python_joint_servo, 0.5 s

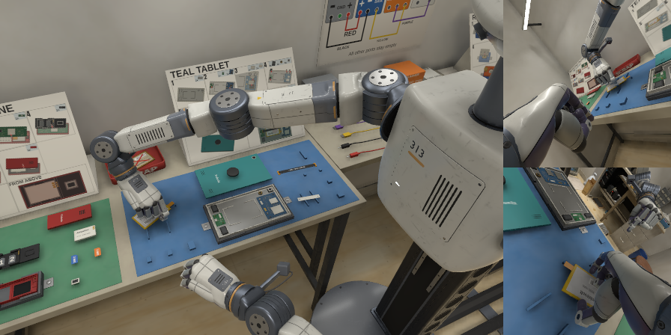R joints 76 32 -89 19 118 -100 -131, 603 -398 11, 2 -4 -100, -47 88 -5, 34, tips 15 13 111, 15 81 111, 6 44 74, -10 40 66, -21 39 59. L joints 45 19 -70 94 -157 18 -154, 548 -147 53, 35 -54 -76, -41 65 -65, 0, tips 21 -44 80, 17 -48 125, 6 -43 74, -10 -41 66, -22 -39 60. Torso joints 656. Base. Camera 587 273 772, -28 -67 -69, -92 39 0
right.servo_j([1.329, 0.553, -1.553, 0.335, 2.054, -1.741, -2.293])
right.gripper.move(0.034)
right.move_thumb(0.015, 0.013, 0.111)
right.move_index(0.015, 0.081, 0.111)
right.move_middle(0.006, 0.044, 0.074)
right.move_ring(-0.010, 0.040, 0.066)
right.move_little(-0.021, 0.039, 0.059)
left.servo_j([0.783, 0.337, -1.224, 1.642, -2.742, 0.320, -2.694])
left.gripper.move(0.000)
left.move_thumb(0.021, -0.044, 0.080)
left.move_index(0.017, -0.048, 0.125)
left.move_middle(0.006, -0.043, 0.074)
left.move_ring(-0.010, -0.041, 0.066)
left.move_little(-0.022, -0.039, 0.060)
torso.move(0.656)
base.move(0.000, 0.000, 0.000)

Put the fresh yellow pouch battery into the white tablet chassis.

right.servo_j([1.326, 0.525, -1.554, 0.281, 2.049, -1.748, -2.318])
right.gripper.move(0.032)
right.move_thumb(0.015, 0.016, 0.111)
right.move_index(0.015, 0.078, 0.111)
right.move_middle(0.006, 0.044, 0.075)
right.move_little(-0.021, 0.039, 0.060)
left.servo_j([0.784, 0.338, -1.225, 1.641, -2.741, 0.319, -2.694])
left.move_ring(-0.010, -0.040, 0.066)
